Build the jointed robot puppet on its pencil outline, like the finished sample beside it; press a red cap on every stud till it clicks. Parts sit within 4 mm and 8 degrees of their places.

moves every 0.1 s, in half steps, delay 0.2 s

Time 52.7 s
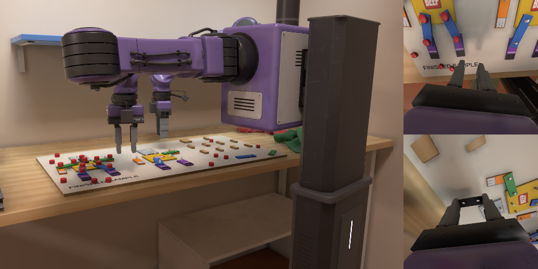C511 R460565574500600501536501407052e536472577 L445561494500600500595500531030e448497411

R480514397500468500500e478540480
R486516428500478500500e484542493
R490518462e493534499
R498518483e496528505
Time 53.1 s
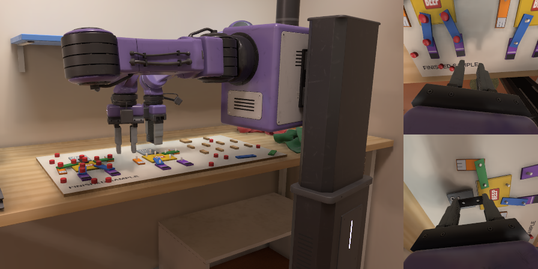C511 R456567552500600500555500417052e531476570 L445561494500600500595500531030e448497411

R500514496e498518505
R500508500
R500504500
hold
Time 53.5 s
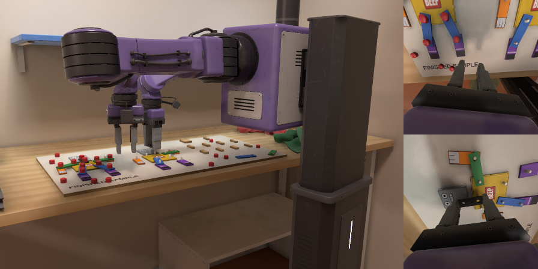C511 R456570549500600500558500419052e530481570 L445561494500600500595500531030e448497411

hold
R503506501501498502500
R503510501502496499500
R503514501
R501514502
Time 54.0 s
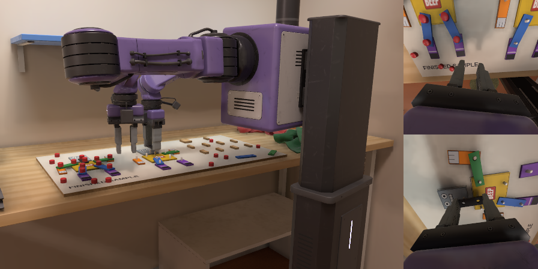C511 R456570549500600500558500419052e530482571 L445561494500600500595500531030e448497411

R500516500
R500518500
R500520500
R501524502
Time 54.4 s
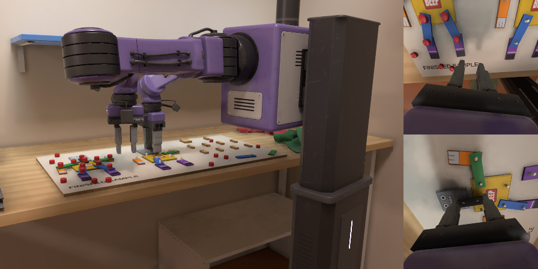C511 R456572549501600500559500420052e529483570 L445561494500600500595500531030e448497411

R501524502500500500500
hold
hold
hold
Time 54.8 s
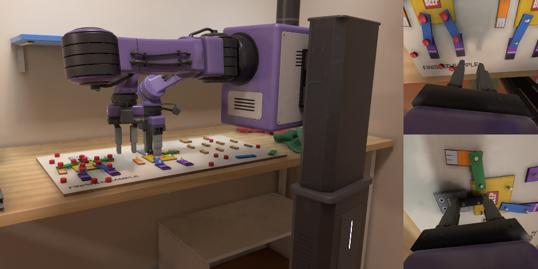C511 R456575549501600500560500420052e529485570 L445561494500600500595500531030e448497411

hold
R500502500500500500510
R500502500500500500509
hold
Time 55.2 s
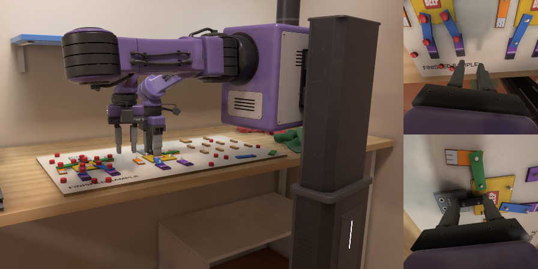C511 R456575549500600500560500420052e529485570 L445561494500600500595500531030e448497411

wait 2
R500494500
R500484500
R502464504
R509450509 L504500503
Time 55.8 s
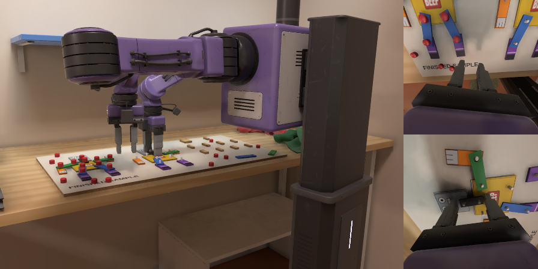C511 R456575549500600500560500420061e529485570 L445561494500600500595500531030e448497411

R523450521500506500500 L524502514
R540460540500514500463e535454542 L550504532500498500540
R565476569500526500500e553448562 L579506564500498500540
R590488597500534500500e569446576 L600508591500496500540e434520612
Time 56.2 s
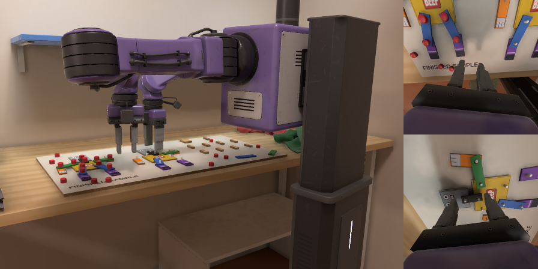C511 R457569550500600501559501419061e531479572 L445561495500600500595500531030e448497412

R606496613500540500500e583444580 L619510604500496500514e429530642
R613500618497542499500 L635510599500496500500
R615500617499542498500 L646508586502496499500
R615500617499542498500 L652508574502496499500
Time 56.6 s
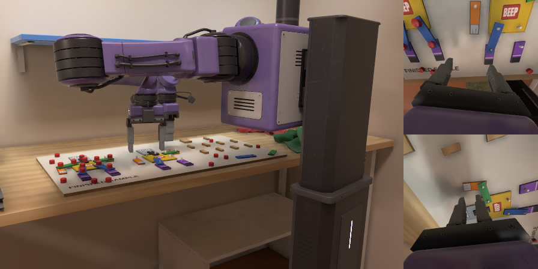C511 R469566564499600501545501411024e541470583 L460562507499600499595501533080e438499427

R615500617500544500500e602466556 L658508559502496499500
R615500617500542500500e604476552 L660508551502496499500
R608504609499540498500e598484545 L657508557500496500500
R596506600499536498500e586490535 L654508568500496500500
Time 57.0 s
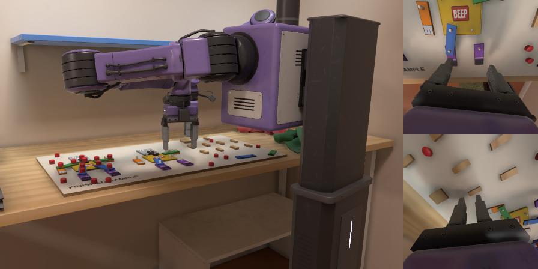C511 R488566583499600501522501402024e557463594 L484564521499600500594501535080e432505456

R575510578499528498500 L650506577502496499500
R553514555500520500500 L648506578501496497500
R530516529502512499500 L637508575502496499500
R514518513 L624512569502496499500
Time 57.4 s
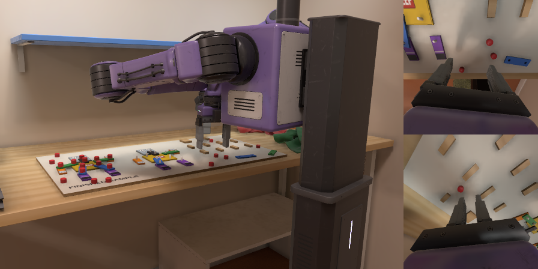C511 R504566600499600500501500400024e572461600 L510565531499600500593501537080e439511487

R505514504 L595516553502496499500
L566520537e558524548
L535520522e532522521
L515520510
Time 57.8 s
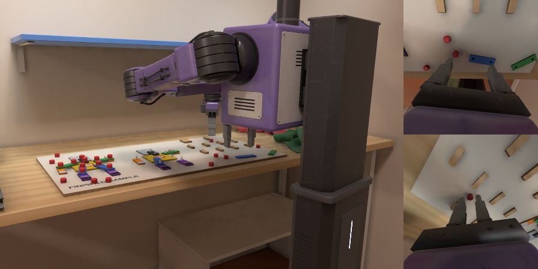C511 R508569604500600500495500400024e574461602 L531567543499600500592501539080e455514508

L504516503
hold
hold
L498502501
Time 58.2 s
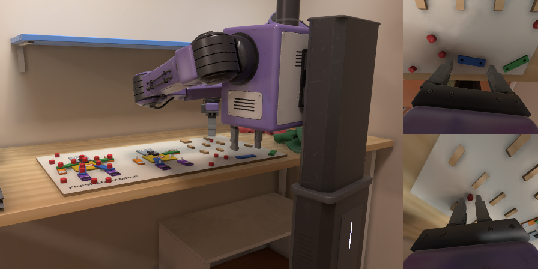C511 R508570604500600500495500400024e573462601 L536570546500600500592500540080e459517511

hold
hold
L501516502
L502530504
L504536503
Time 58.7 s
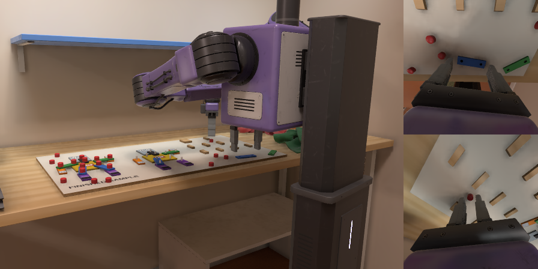C511 R508569604500600501495501400024e573462601 L535570546500600500592500540080e459518511

L503532501
L500522500
hold
hold
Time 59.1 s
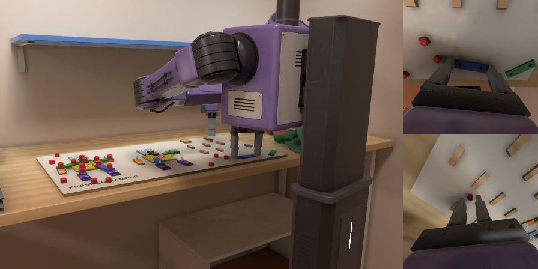C511 R508569604500600501495500400024e573462601 L536576546500600500592500540080e460520510

L500502500500500500460
L500502500500500500460
L500502500500500500460
L500502500500500500490
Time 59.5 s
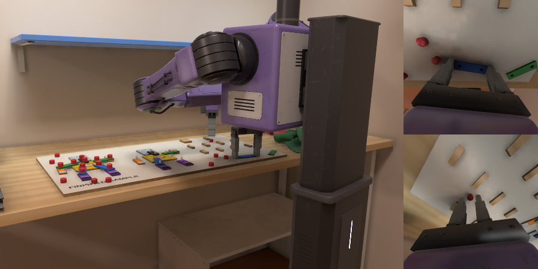C511 R508569604500600501495501400024e573462601 L536577546500600500592500540071e460521510

L500500500500500500490
L500494500500500500490
L500482500
R500500500 L497464499
L489450497500502500500
L471448493500512500500
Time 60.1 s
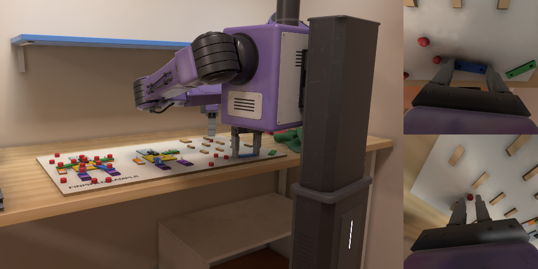C511 R508570604500600500495500400024e573462601 L536575546500600500592500540071e460521510

L449452487498526501500
L412468480498546501500
L379482471498562501500
L355494465500572500500
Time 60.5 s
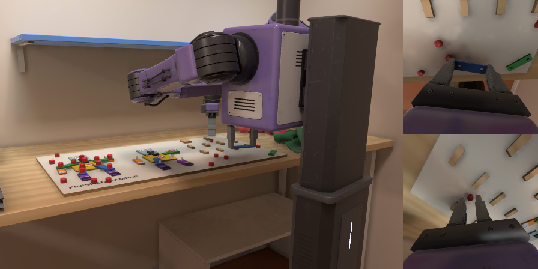C511 R508570604500600500495500400024e573462601 L531567545500600500595500532071e456515509

L345498462500576500500
L343500463500576500500
L345500462498576501500e440458362
R500500500 L355502465498572501500
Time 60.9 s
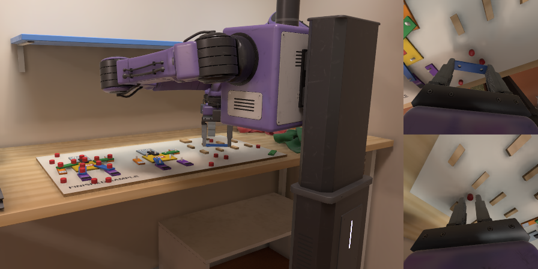C511 R508570604500600500495500400024e573462601 L507566539500600501600500492071e441507492

L368508468498566501500
L397512475500550500500
L429516482501536502500
L461518492501520502500
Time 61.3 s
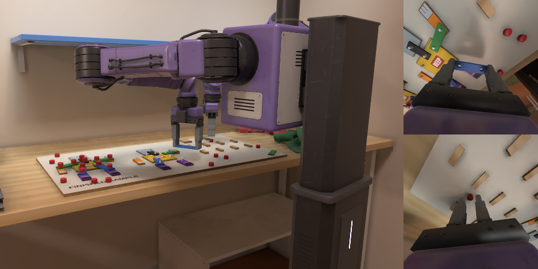C511 R508570604500600500495500400024e573462602 L484566534500600500588500453071e433501470

L483518498
L495514498498504501500
L499510498
L500504500
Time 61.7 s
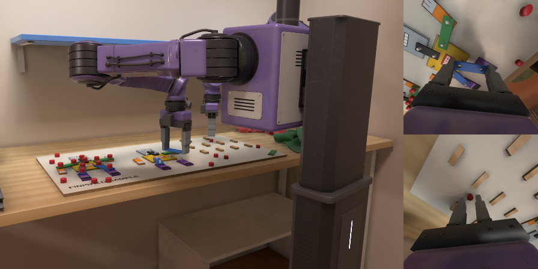C511 R508570604500600501495500400024e573462601 L477569532500600500582500443071e432499463

hold
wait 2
L503504501
L505510502502500499500
L504514500
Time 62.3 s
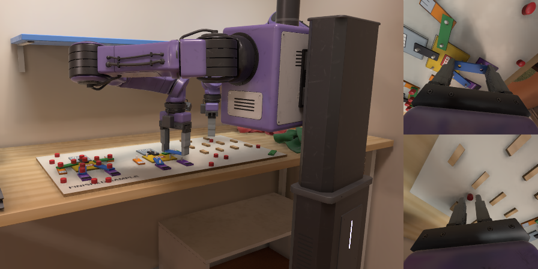C511 R508570604500600501495501400024e573462601 L476570532500600500582500443071e432500463

L503514501
L502516499
L500518500
L500520500
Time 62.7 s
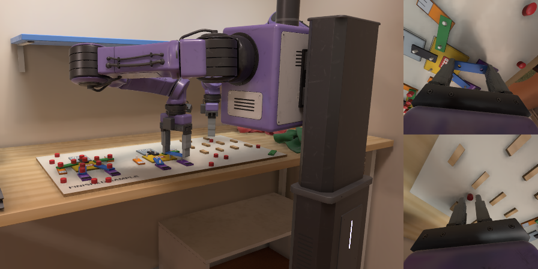C511 R508570604500600501495501400024e573462601 L477572532500600500582500442071e432501463

L500524500
hold
hold
L498514501
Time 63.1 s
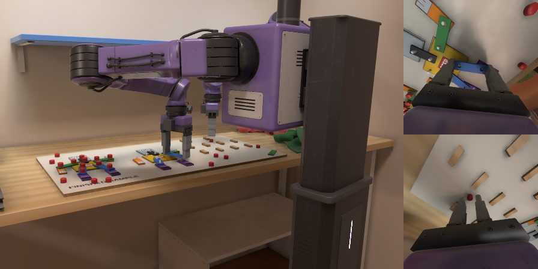C511 R508569604499600501495501400024e573462601 L477573532500600501582501443072e432501463

hold
hold
hold
L499502498500498500510
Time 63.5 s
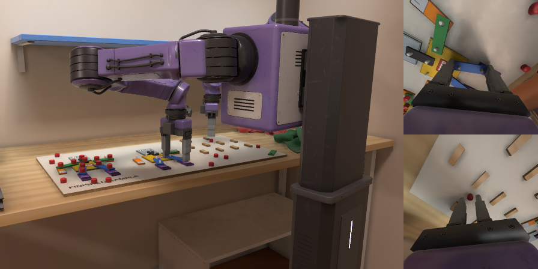C511 R508570604500600501495500400024e573462601 L477575532500600500582500442071e432502464

L500502500500498500509
hold
hold
L500498500
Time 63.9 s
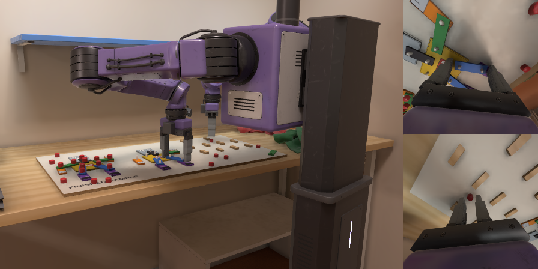C511 R508570604500600501495500400024e573462601 L477575532500600500582500443081e432502464

L500488500
L502474499
L505456502
L519450506
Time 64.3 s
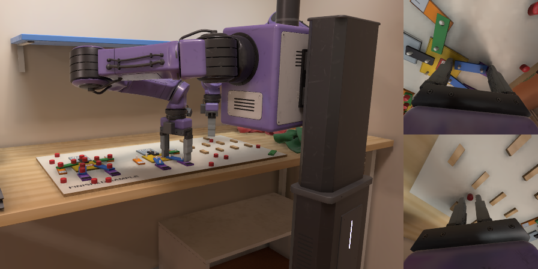C511 R508570604500600500495500400024e573462601 L477575532500600500582500443080e432502464

L539454513500498500500
L572468522500496500460
L607482532498492501460e522514602
L634492540500490500460
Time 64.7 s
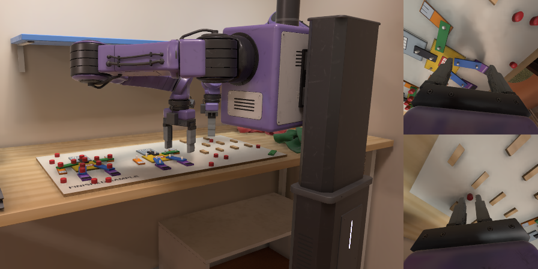C511 R508570604500600501495501400024e573462601 L481567533500600501583500444080e432499465

L649498546500488500486
L654500548500488500500
L654500548500488500500
L655500545502488499500
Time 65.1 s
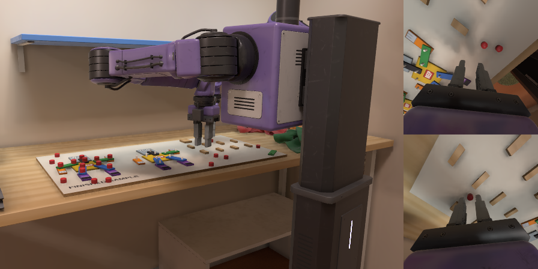C511 R508570604500600501495501400024e573461602 L502566540500600500586500448028e437501484

L656498547502488499500
L656498547502488499500
L656500547502488499500
L649502546502488499500
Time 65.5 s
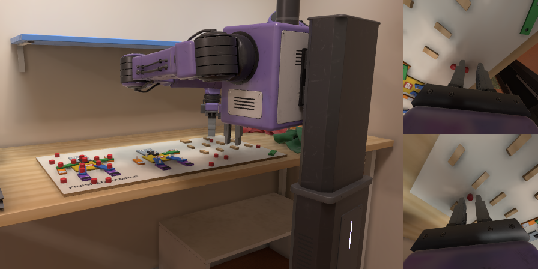C511 R508570604500600501495501400024e573461602 L527566548499600500589501454028e451505507

L638506543502490499500
L615512535501492497500
L585516526501494497500
L553520517
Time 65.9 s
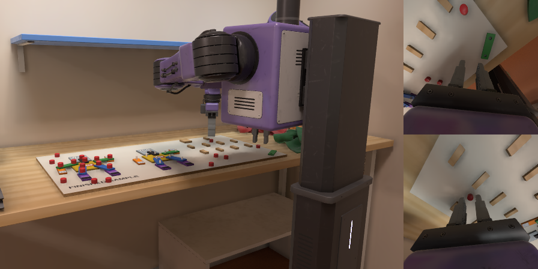C511 R508570604500600501495500400024e573461602 L552566556499600500592501460028e472507522

L525520509502498499500
L509518504
L501512502
hold
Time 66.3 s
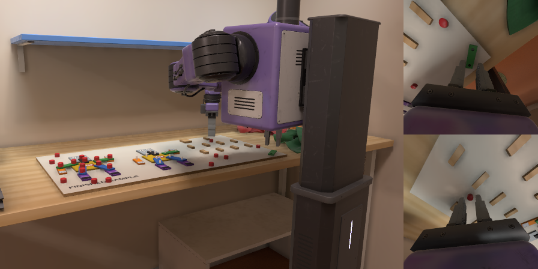C511 R508570604500600501495501400024e573461602 L561569558500600500593500462028e483509526

hold
hold
L498516501
L499532503
L499538503e504528495
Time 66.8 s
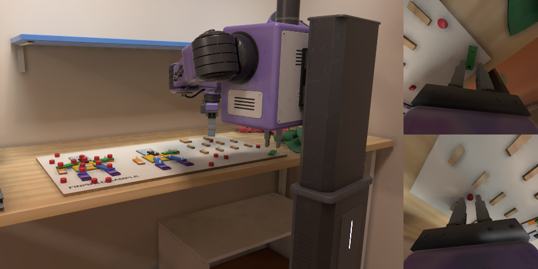C511 R508570604500600501495500400024e573461602 L561570558500600500593500462028e484510526

L499532503
L498522501
hold
hold
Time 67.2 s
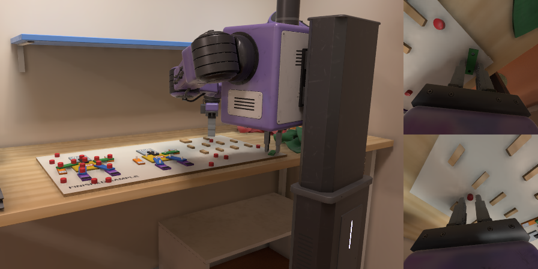C511 R508570604500600501495500400024e573462602 L561575559500600500593500462028e484513525

L500502500500500500472
hold
hold
hold
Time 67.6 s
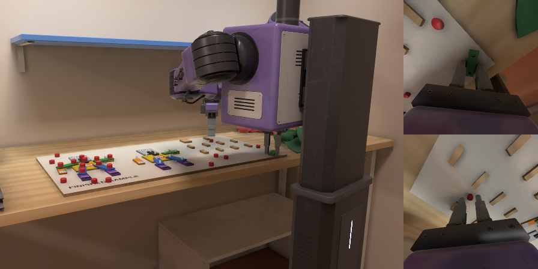C511 R508570604500600501495501400024e573462601 L561577559500600500593500462019e484514525

L500500500
L500494500
L499482498
L496464497
L489450497
L472448495
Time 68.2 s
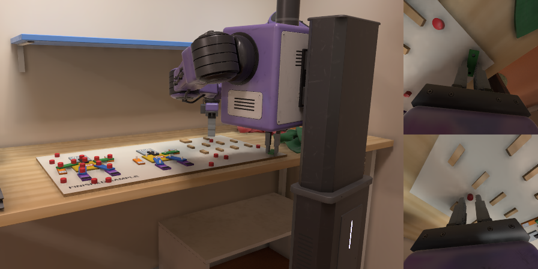C511 R508570604500600500495500400024e573462602 L561575559500600500593500462019e484514525

L449452489500504500500
L410468481498508501500
L375482473498510501500
L351494466498510501500
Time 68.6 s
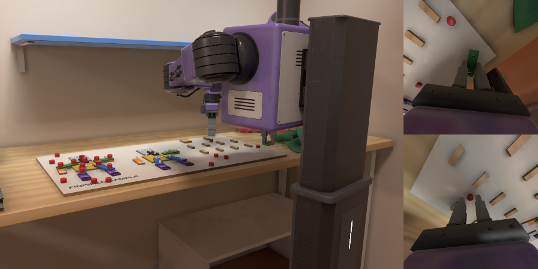C511 R508570604500600500495500400024e573462602 L555567558500600501592500461019e480510525

L341498464500512500500
L338500463498512501500
L340500462498512501500
L340500462498512501500
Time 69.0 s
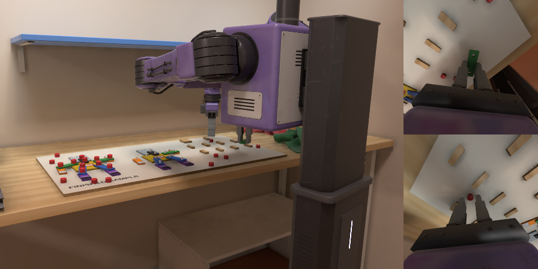C511 R508570604500600500495500400024e573462602 L532566553500600501590500456019e460506515

L340502462498512501500e411478375
L338502463498512501500e424482371
L338502463498512501500
L338500463498514501500
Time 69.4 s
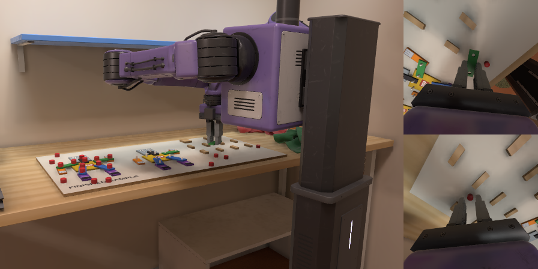C511 R508570604500600500495500400024e573462602 L505566547500600500586500450019e442502496

L339500465501514502500
L341500464501512502500
L341500464501512502500
L351504466498510501500
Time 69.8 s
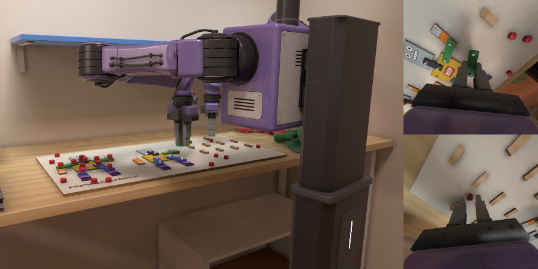C511 R508570604500600500495500400024e573462602 L479566541500600500582500443019e433499474

L365508470498510501500
L396514477498508501500
L427516483
L460518490500504500500
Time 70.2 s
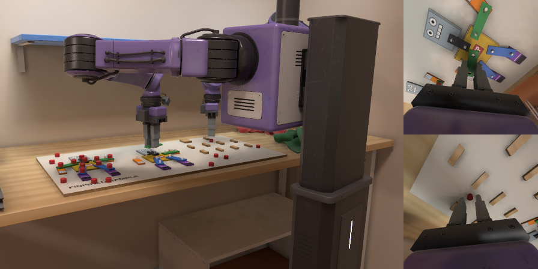C511 R508570604500600501495500400024e573462602 L455566535500600500579500438019e431496457

L482518496
L496514500
hold
L500504500
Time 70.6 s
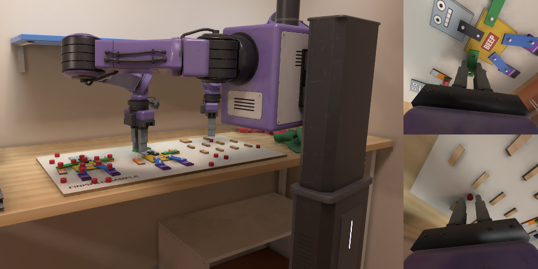C511 R508570604500600501495501400024e573462602 L448569533500600500577500436019e431496453

hold
hold
hold
L500504500500498500500e501510497
L500510500500496500500
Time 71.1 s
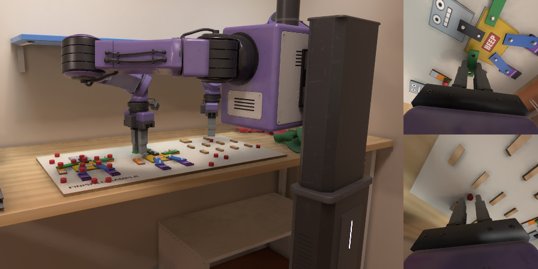C511 R508570604500600501495501400024e573462601 L448570533500600500577500436019e431497453

L500514500
L500516500
L500516500
L500516500
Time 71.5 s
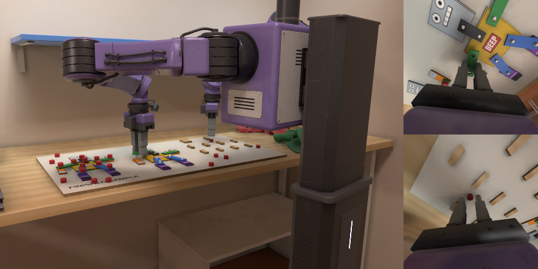C511 R508570604500600501495501400024e573461602 L448572533500600500578500438019e432498453

L500518500
L500518500
hold
hold
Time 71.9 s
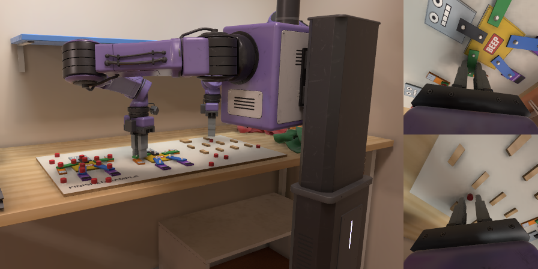C511 R508570604500600501495501400024e573461602 L447575534500600500578500438019e432499453

hold
R500496500 L500502500500500500510
R500492496 L500502500500500500509
R499482478500498500500
R498476451500496500500
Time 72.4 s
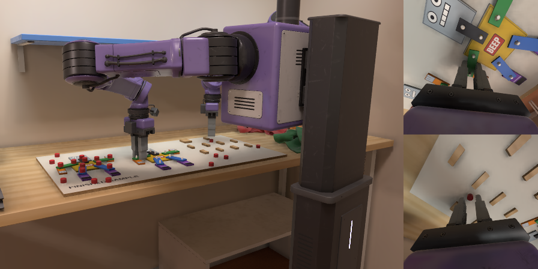C511 R508569604500600501495501400024e573461602 L447575534500600500578500438020e432500454

R496478411500492500500e489472476 L500494500
R495486375500488500500 L500482500
R495494354500486500500 L500464496
R496498343500486500500 L499450489
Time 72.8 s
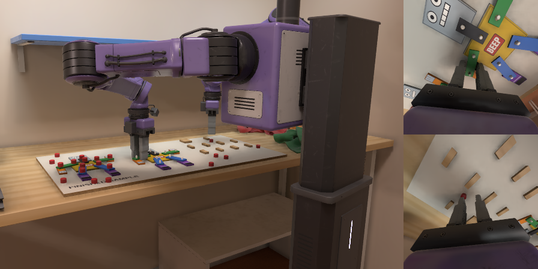C511 R508566597499600501497501400024e573458599 L447575534500600500578500438028e432500454

R497500342499486498500e439472442 L494452472
R496500340497486499500 L488460449500498500496
R497500342497486499500 L481476415500496500500
R495500341498486501500 L475486384500494500500
